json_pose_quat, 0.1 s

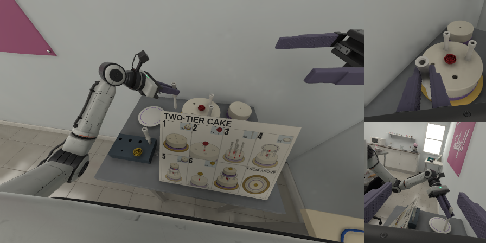R 440 -195 436, -5 100 -7, 100 6 4, 128. L 595 101 207, 54 -62 -58, -75 -66 0, 15. Base. Camera 146 10 547, 63 8 -77, 13 -99 0
{"right": {"position": [0.440, -0.195, 0.436], "rotation": [0.485, -0.492, -0.542, -0.479], "gripper": 0.128}, "left": {"position": [0.595, 0.101, 0.207], "rotation": [0.191, 0.809, -0.365, 0.418], "gripper": 0.015}, "base": [0.000, 0.000, 0.000]}

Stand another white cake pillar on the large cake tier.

{"left": {"position": [0.620, 0.058, 0.224], "rotation": [0.194, 0.803, -0.377, 0.420], "gripper": 0.000}}
